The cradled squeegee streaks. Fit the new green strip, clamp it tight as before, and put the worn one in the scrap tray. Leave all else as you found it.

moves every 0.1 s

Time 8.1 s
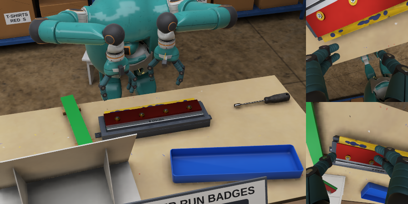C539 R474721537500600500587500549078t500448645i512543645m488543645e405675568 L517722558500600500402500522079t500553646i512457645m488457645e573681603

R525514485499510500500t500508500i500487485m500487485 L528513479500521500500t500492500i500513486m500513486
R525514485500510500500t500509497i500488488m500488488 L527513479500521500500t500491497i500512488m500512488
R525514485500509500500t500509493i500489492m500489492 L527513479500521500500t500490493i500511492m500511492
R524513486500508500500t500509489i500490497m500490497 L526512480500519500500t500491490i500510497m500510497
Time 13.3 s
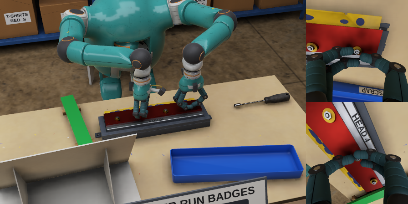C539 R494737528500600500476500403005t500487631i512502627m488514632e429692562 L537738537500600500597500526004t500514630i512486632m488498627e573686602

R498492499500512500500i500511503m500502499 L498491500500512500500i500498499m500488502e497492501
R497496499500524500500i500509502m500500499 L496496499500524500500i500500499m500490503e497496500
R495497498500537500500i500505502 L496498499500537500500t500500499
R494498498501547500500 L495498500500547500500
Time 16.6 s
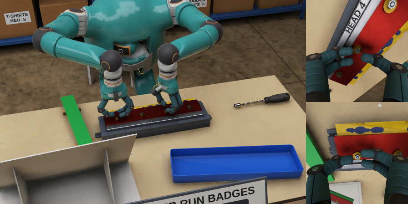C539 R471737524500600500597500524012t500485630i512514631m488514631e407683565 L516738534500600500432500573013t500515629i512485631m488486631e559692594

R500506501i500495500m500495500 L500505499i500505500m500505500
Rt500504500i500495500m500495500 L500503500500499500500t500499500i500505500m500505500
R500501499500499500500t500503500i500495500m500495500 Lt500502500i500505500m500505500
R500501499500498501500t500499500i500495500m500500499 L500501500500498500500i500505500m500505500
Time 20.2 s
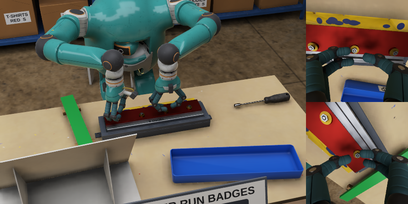C539 R472735523500600500458500409025t500477630i512516630m488522631e409690563 L516736533500600500597500524025t500522630i512478631m488484630e557685595

R495499507501546500500t500493500 L510499511500508500500
R493498508501551500500 L512498513500510500500i500498500
R491498510500552500500 L514498515500512500500
R490498511500552500500t500500499i500501500 L516498517500513500500m500499500
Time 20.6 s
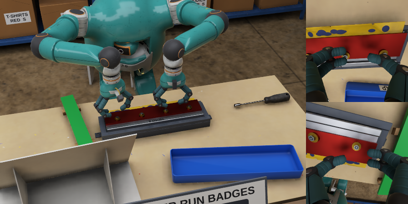C539 R469735527500600500408500461040t500470630i512527631m488528631e404688564 L521735538500600499600500509040t500529630i512472630m488473631e566684598

R489498512501552500500i500501500e485493505 L518498519501513500500m500499500
R488499513501551500500e484492506 L519499520501514500500
R487500515501551500500e482493507 L519499520500515500500
R487501515501552500500 L519500520500515500500
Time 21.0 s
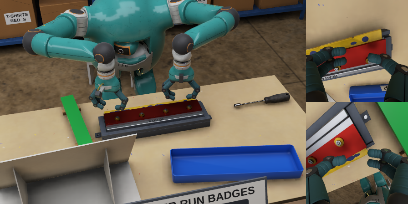C539 R463734532500600500407500537040t500470629i512528631m488528631e397685567 L530734547500600499599500487040t500529630i512472631m488472631e577683605

R488501514501552500500 L519501520501515500500
R489503512501552500500 L518503519501514500500
R491504511501552500500 L517503518501514500500
R493506509501552500500e491495505 L515503516501513500500
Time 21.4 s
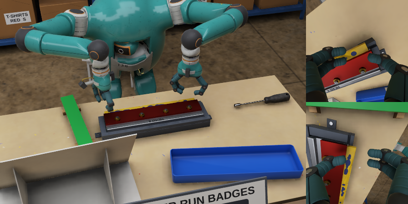C539 R458735538500600499460501592040t500470629i512528631m488528631e390684569 L538735555500600500594500466040t500529630i512472631m488472631e586684612

R495507506501552500500e494495504 L513505514500512500500
R497508502501552500500e497498502 L508508508500510500500
R499509500501549500500e501499500 L504511504501509500500
R500507500501535500500 L501510501501507500500
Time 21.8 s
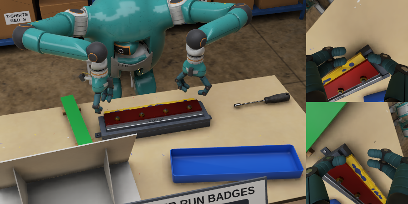C539 R457739540500600500527500596040t500470629i512528631m488528631e388683571 L541738559500600500588500452040t500529630i512472631m488472631e591686616

R500504500500520500500 L500508500500504500500
R500503500500509500500 L499504500500502500500
L500501500
hold
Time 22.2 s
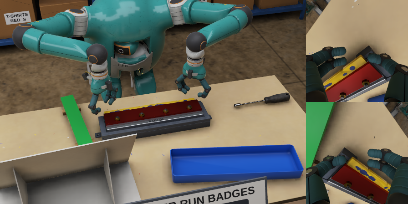C539 R457740540500600500552500585040t500470629i512528631m488528631e388683571 L542741559500600500585500447040t500529630i512472631m488472631e591687616

hold
R502506499 L499505500
R503511499500499500500 L497510500
R504512500 L495511499
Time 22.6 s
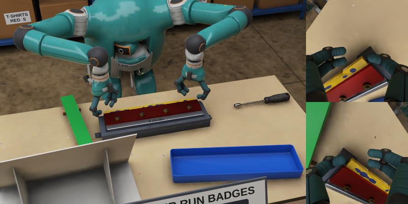C539 R458743539500600500552500586040t500470629i512528631m488528631e389684570 L541743560500600500585500447040t500529630i512472631m488472631e591688615

R505509501 L495509498
R507505502 L494505498
R507502502 L493502498
R507501501 L493500498
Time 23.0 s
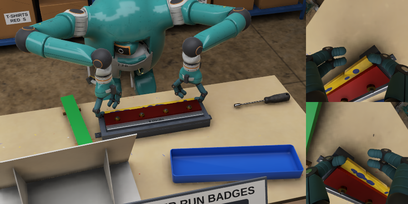C539 R460745540500600499552500586041t500470629i512528631m488528631e391685569 L538745559500600500585500447040t500530630i512472631m488472631e589689613

R506501502501500500500t500501501 L494500500
R504501507 L493500504
R502501512t500504500 L493500510t500497499
R499501520 L492500519t500495498
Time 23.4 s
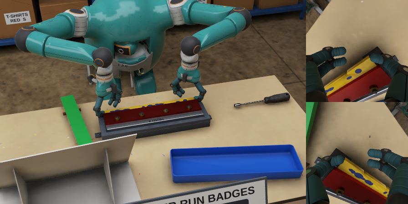C539 R460745543500600500552500585044t500467630i512528631m488528631e391685569 L537745562501600500586500448045t500534630i512472631m488472631e589689614

R497501526t500507499 L491500525t500493498
R496501529t500508499 L490501527t500492498
R496503529 L491502526t500492498
R497507527t500509498 L491506524t500491498
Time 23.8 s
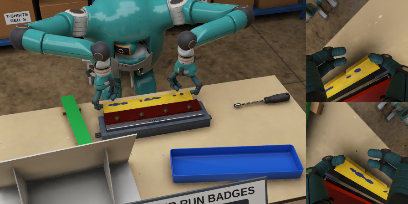C539 R457747555500600500552500585042t500468631i512528631m488528631e385684572 L534747573501600500586500448043t500532630i512472631m488472631e593688618

R498510524e493498504 L491510522
R499511518t500509497 L492512517t500491497
R501510513 L493511511
R502510507t500509496 L494509505t500491497
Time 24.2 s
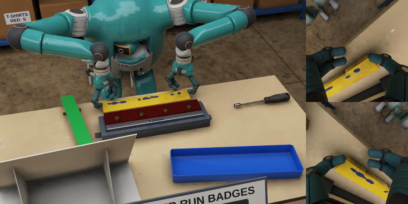C539 R456751561500600500553500585041t500469631i512528631m488528631e382685573 L533751579501600500586500448042t500531630i512472631m488472631e595690620

R503508503 L496508501
R501505501 L499505500t500491496
R498501500 L502501501
R492498498t500507497 L507498502
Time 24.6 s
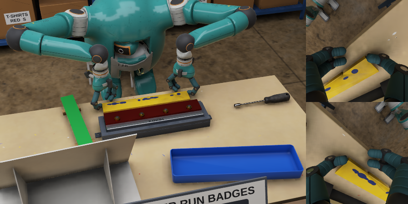C539 R454754561500600500552500585036t500474628i512528631m488528631e381686573 L534754580500600500585500448036t500526628i512472631m488472631e596691621

R489497497 L511497503
R491498498t500501500 L509498502t500499500
Rt500495502 L503499501t500505502
Rt500494503 Lt500506503
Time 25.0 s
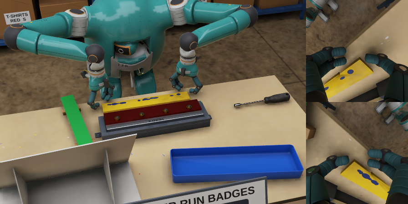C539 R452753560500600500552500586036t500475628i512528631m488528631e378686575 L537753581500600500585500447036t500525628i512472631m488472631e598691624

Rt500495502 Lt500505502
R500498500t500494501i500503500m500503500 L500498500t500506501i500497500m500497500
R500489500t500491505i500509508m500509508 L500491500t500509505i500488510m500488510e500493502
R500478499t500490509 L500482498499501500500t500514514i500481516m500480516e499488503
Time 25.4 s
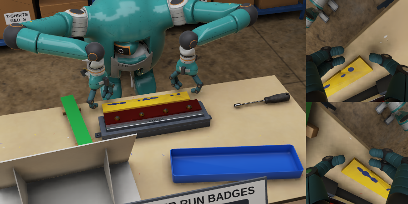C539 R452750560500600500551500586050t500466632i512534635m488534635e378685575 L537750581500600500585500447053t500534633i512464637m488464637e598689624

R499466496500504500500i500508507m500508507 L498474489497506499500t500517515m500484513
R496459491500509500500 L496471479495511499500
R488463476500514500500t500499501 L494469469493517497500i500498502
R481473461500518500500 L493470462491522496500
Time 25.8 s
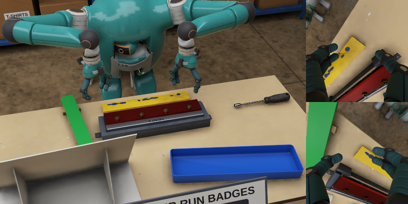C539 R448734553500600500565500576061t500461639i512539640m488539640e377680578 L535737570502600491572492431080t500549646i512452647m488452646e594685621

R476486453500521501500e499497502 L492476457490526494500
R475498451500522501500e500500500 L492485455489527492500
R477506454500522500500t500499500 L492494458489526492500
R480510460500520500500 L493500463491524492500
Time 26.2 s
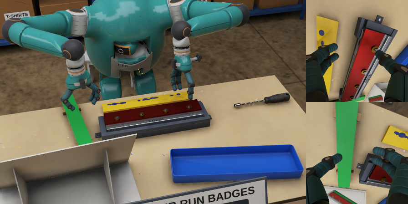C539 R437733533500600501586499551062t500461639i512539640m488539640e377680578 L531732551506596474539474412080t500549646i512452647m488452646e587683613

R485511470499515501500 L495502472492519493500
R490509480499511501500 L496502481494513494500
R495505490499506500500 L498501491497507497500
hold
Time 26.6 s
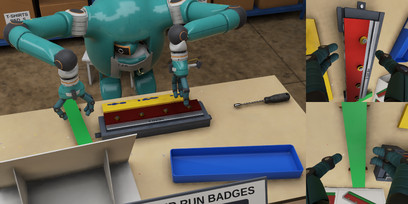C539 R434736525500600501592500539062t500460639i512539640m488539640e379683576 L530732544508594467522466408080t500549646i512452647m488452646e584684610

hold
L500500500
R500501500
R500508501
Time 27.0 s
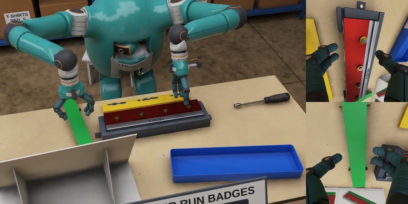C539 R434736525500600500592500539062t500460639i512539640m488539640e379683576 L530732544507594467522466409080t500549646i512452647m488452646e584685610

R500516502
R499520502
R499521501
R500519500
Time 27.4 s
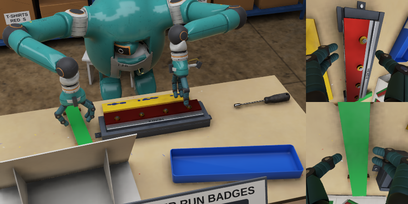C539 R433744526500600500592500539062t500460639i512539640m488539640e377685576 L530732544507594467522466409080t500549646i512452647m488452646e584685610

R500516500t500502498i500495495m500495495
R500511500t500505493i500494493m500495493
R500507501i500495493m500495493
R500504500i500496495m500496495
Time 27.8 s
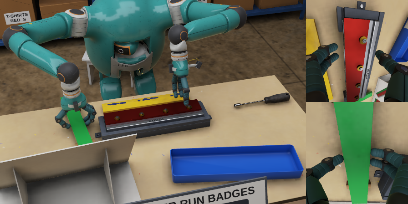C539 R434750526500600500592500539051t500465632i512533632m488533633e377687575 L530732544507594467522466409080t500549646i512452647m488452646e584685610

Rt500501498i500496497m500496497
Rt500501499i500496499m500496499
R501499500t500502498i500501500m500496500
Rt500502502i500498499m500498499
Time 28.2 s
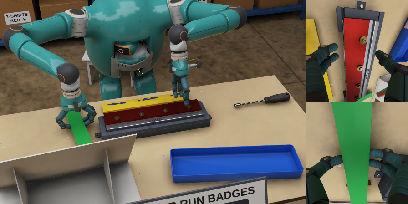C539 R434750526500600500592500539048t500465631i512531631m488530631e377688575 L530732544507594467522466409080t500549646i512452647m488452646e584685610

Rt500509500i500493497m500494497
R500499500t500516497i500487495m500488495
Rt500518495i500487496m500487495
R500498500t500517494i500486496m500486495 L500501500
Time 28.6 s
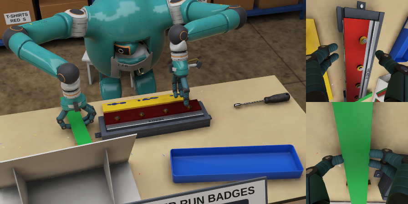C539 R434750526500600500592500539044t500468633i512529630m488529630e377687575 L530732544507594467522466409080t500549646i512452647m488452646e584685610

R500491500t500517492 L501505498
R501483502500499500500t500517491 L501510497500501499500
R506474509500492500500 L501512495
R512468517500483500500e501484505 L501512494
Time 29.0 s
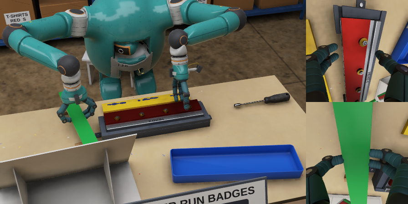C539 R435741528500600500588500547044t500468632i512529630m488528630e377685576 L530736542508594467521466408080t500549646i512452647m488452646e584686609

R519464525500477500500e503483504 L502509493
R524467530500473500500 L503504492
R532480532500469500500 L502501491
R539494532500467500500 L502501491
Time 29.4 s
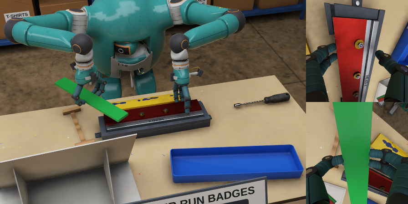C539 R445730540500600499565500576044t500468631i512529630m488529630e380680576 L531738539508594467521466408081t500549646i512450647m488451646e583688608

R543503532500466500500 L502500491
R543506531500464500500 L502500491i500503500m500503501
R543506531501463500500e528498488 L502499492i500506500m500506501
R543506530501464500500e532498488 L502498493i500509501m500508501
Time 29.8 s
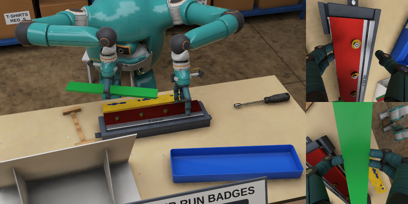C539 R466733556500600500510500600044t500468631i512529630m488529630e391679571 L531737537508594468520467408086t500549646i512445646m488445646e581688607

R541506528500465500500e532500489 L502498495i500510501m500510501
R538508524500466499500 L502497496i500512501m500512501e501497502
R533510517500469499500 L502497496i500513501m500513501e500494502
R528512510500472500500 L502497496i500514501m500514501e501496502
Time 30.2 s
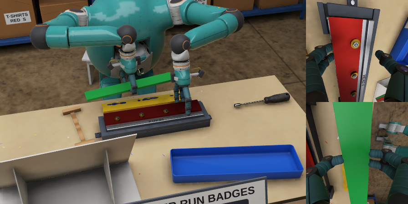C539 R482737565500600500461500592044t500468631i512529630m488529630e406680566 L532737536508594468520467408086t500549646i512446646m488446646e581687607

R526514505500476500500 Li500516501m500515501
R524516503500480499500 L502497496i500517501m500516501
R520515502501489499500 Li500518500m500517500
R515510501 Li500518500m500518500
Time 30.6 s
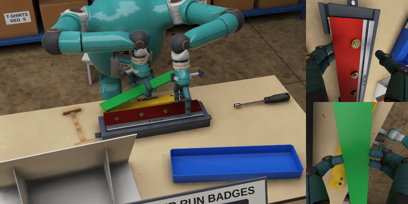C539 R492743567500600500440500580044t500468631i512529630m488529630e416684564 L531737537508594468520467408084t500549646i512447646m488447646e581687607

R508505500500500500500 Li500519500m500518500
Lm500519500
Li500520499m500520500
Li500521499
Lm500521499
Li500521499
R500501498 Li500522499m500521499
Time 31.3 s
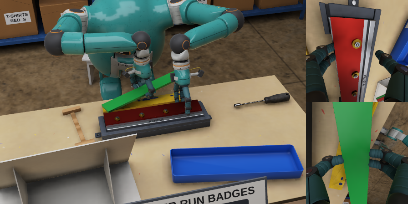C539 R493744567500600500440500580044t500468631i512529630m488529630e418685563 L531737537508594468520467408083t500549646i512449646m488449646e581687607

Lm500522499
Li500522499
Li500523499m500522499
Rm500487496 Lm500523499
Li500524498m500523498
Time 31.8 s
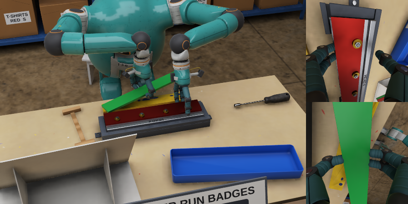C539 R493744567500600500440500580044t500468631i512529630m488529630e418685563 L531737537508595468520467408082t500549646i512450647m488450647e581687607

R500500496499500500500 Lm500523498
R500499490498499501500 Li500524498m500523498
R501499488 Li500524498m500523498
R503501490 Lm500524498
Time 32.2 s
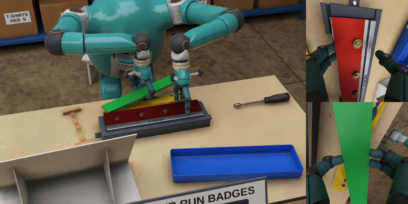C539 R493744563499600498440501580044t500468631i512529630m488529630e418685563 L531737537508595468520468408081t500549646i512450646m488450646e581687607

R505503494 Li500525498
R506503497501500498500
R507503499502500497500
R507502500502500497500 Lm500524498
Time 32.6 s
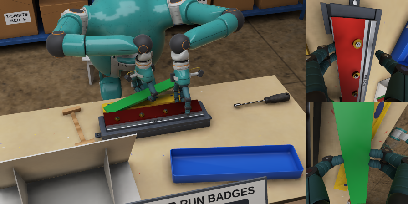C539 R495745563501600500440501580044t500468631i512529630m488529631e420687563 L531737537508595469520468408081t500549646i512451646m488451647e581687607

R507501500502500497500 Li500525498m500525498
R506501500502500497500
R505501498 Li500526497
R504500496500499501500
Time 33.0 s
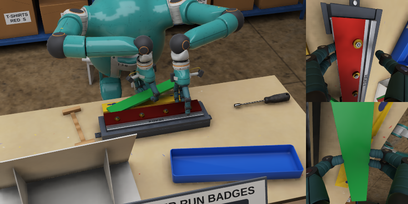C539 R498745563504600502440501580044t500468631i512529630m488529631e420688563 L531737538508595469520468408081t500549646i512451647m488451647e581687607

R501500492499499502500 Lm500525497
R496500488498500503500 Li500526497
R492500486498501503500 L502496494m500525497
R491500487498500503500 L501498498497499500500i500526497
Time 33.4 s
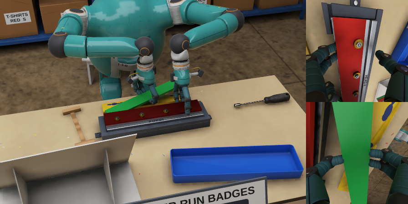C539 R496745558500600499440501580044t500468631i512529630m488529631e421687563 L531737538508595468520468408079t500549646i512453646m488453646e581687607

R491500490 L500496503
R494500493 L499491506
R497500496 L499484507499497501500t500493496i500504500m500504500
L499479506500491504500t500489490i500496500m500496500
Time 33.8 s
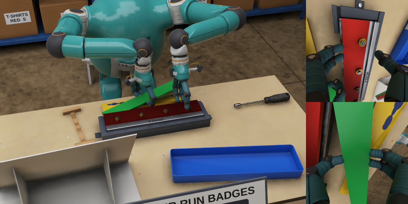C539 R494745556499600498439501580044t500468631i512529630m488529631e420687563 L531735541508594467523466409065t500547645i512465646m488464646e583685609

L498486515503484506500t500489489i500491501m500491501
L495497532505478508500t500488488i500492501
R499499499499500500500 L493503544506473509500t500491492
L493506550508468510500t500494499i500502500m500502500
